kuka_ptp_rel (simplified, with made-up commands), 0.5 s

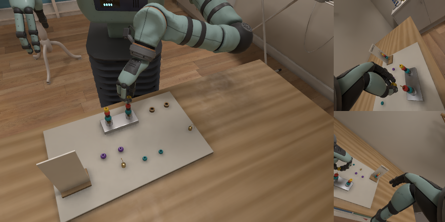R joints 106 78 -65 129 -130 105 -136, 435 -170 1135, 0 0 -100, 100 0 0, 81, tips 13 -10 103, 18 89 104, 3 90 105. L joints 72 40 -51 115 82 -98 76, 478 14 975, 0 0 -100, -82 57 0, 6, tips 13 -30 105, 20 -49 105, 5 -48 105. Torso joints 230. Camera 895 31 1401, -63 14 -76, 13 99 8

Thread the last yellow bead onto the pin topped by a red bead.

R: PTP_REL {A1 -0.01, A2 0.05, A3 0.03, A4 -0.02, A5 0.04, A6 -0.03, A7 -0.05}
L: PTP_REL {A1 1.05, A2 -0.63, A3 -0.53, A4 0.63, A5 0.55, A6 -1.13, A7 2.04}
L: GRIP(0.0)
